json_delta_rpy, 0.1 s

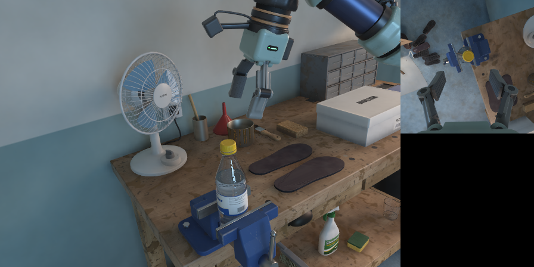R 278 372 356, 19 26 -95, 95 -29 11, 80. Camera -138 686 544, 81 -42 -42, -50 -86 -11

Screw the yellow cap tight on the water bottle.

{"done": true}
